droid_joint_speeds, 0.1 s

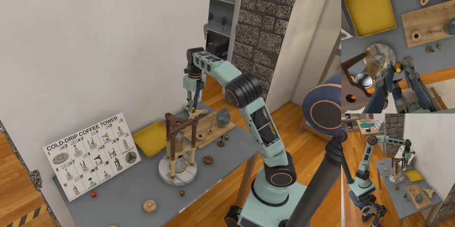R joints -21 28 -59 86 24 80 -21, 490 -176 1104, 0 0 -100, -32 -95 0, 24. Torso joints 331. Base. Camera 62 721 1846, 42 -66 -62, -85 -53 -1

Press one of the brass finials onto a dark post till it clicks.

[-0.05, 0.10, 0.15, -0.60, 0.04, 0.48, 0.27, 0.90, 0.000, 0.000, 0.000, 0.00]
